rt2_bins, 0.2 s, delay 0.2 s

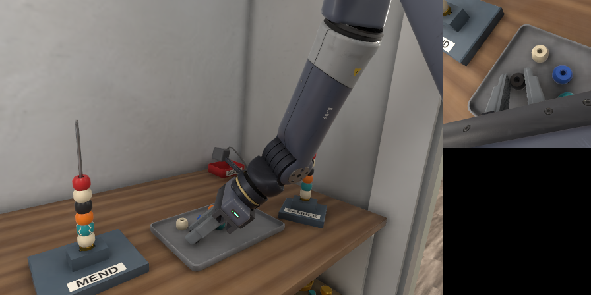R 527 30 24, 45 55 -70, 78 -63 1, 24. Base. Camera 104 268 314, 80 -55 -24, -56 -83 4

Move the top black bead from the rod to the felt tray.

0 129 128 128 128 128 128 174 128 128 128
